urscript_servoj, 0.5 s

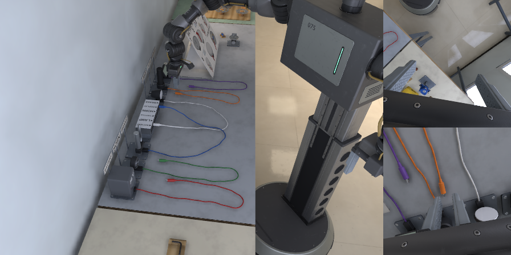R joints 63 74 -97 83 -56 -3 141, 379 -608 927, 0 0 -100, 68 74 0, 20. L joints -18 134 21 114 -68 36 137, 416 453 1332, 0 0 -100, 0 100 0, 110. Torso joints 921. Camera 993 658 1956, -35 -63 -69, -87 48 0
servoj([1.1039, 1.2982, -1.6999, 1.4494, -0.9822, -0.0552, 2.4570]) # right
rq_move(208) # right
servoj([-0.3093, 2.3343, 0.3718, 1.9912, -1.1913, 0.6283, 2.3826]) # left
rq_move(0) # left
set_torso([0.921])

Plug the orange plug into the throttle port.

servoj([1.0644, 1.3031, -1.7089, 1.4267, -0.9325, -0.0433, 2.4363]) # right
servoj([-0.3067, 2.3336, 0.3719, 1.9941, -1.1921, 0.6277, 2.3841]) # left
